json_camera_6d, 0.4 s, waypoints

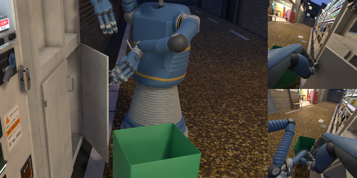R -130 -383 1775, 28 80 53, 14 51 -85, 41, tips 26 41 198, 37 108 200, 7 108 200, -22 108 194. L -139 -87 1812, -78 63 1, -27 -35 90, 0, tips 31 -63 198, 36 -85 200, 8 -90 198, -22 -83 194. Camera 1355, 3 -93 -36
{"right": {"position": [-0.130, -0.383, 1.775], "rotation": [0.949, -0.315, -0.032, 0.140, 0.508, -0.850], "gripper": 0.041, "thumb": [0.026, 0.041, 0.198], "index": [0.037, 0.108, 0.200], "middle": [0.007, 0.108, 0.200], "ring": [-0.022, 0.108, 0.194]}, "left": {"position": [-0.139, -0.087, 1.812], "rotation": [-0.567, -0.694, -0.443, -0.270, -0.351, 0.897], "gripper": 0.000, "thumb": [0.031, -0.063, 0.198], "index": [0.036, -0.085, 0.200], "middle": [0.008, -0.090, 0.198], "ring": [-0.022, -0.083, 0.194]}}

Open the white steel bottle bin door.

{"right": {"position": [-0.129, -0.383, 1.775], "rotation": [0.949, -0.314, -0.031, 0.140, 0.508, -0.850], "gripper": 0.041, "thumb": [0.026, 0.041, 0.198], "index": [0.037, 0.108, 0.200], "middle": [0.007, 0.108, 0.200], "ring": [-0.022, 0.108, 0.194]}, "left": {"position": [-0.130, -0.091, 1.823], "rotation": [-0.570, -0.698, -0.433, -0.251, -0.354, 0.901], "gripper": 0.003, "thumb": [0.031, -0.060, 0.198], "index": [0.036, -0.088, 0.200], "middle": [0.008, -0.093, 0.199], "ring": [-0.022, -0.086, 0.194]}}
